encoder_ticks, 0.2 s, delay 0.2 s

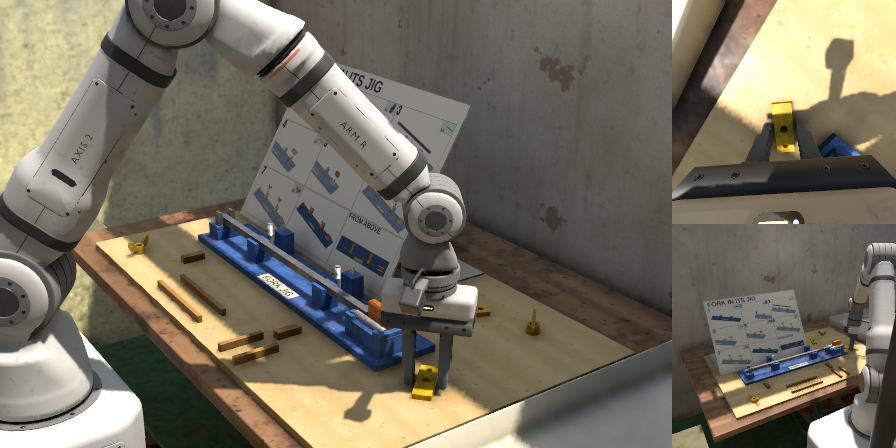R joints 35 27 109 0 44 -77, 466 -288 25, -1 0 -100, -67 74 1, 31. Torso joints 442. Base. Camera -189 -1070 632, 51 77 -37, 83 -56 0
2450,2359,3290,2047,2547,1169,31,442,0,0,2048

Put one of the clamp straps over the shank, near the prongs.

2449,2353,3290,2047,2552,1169,0,442,0,0,2048
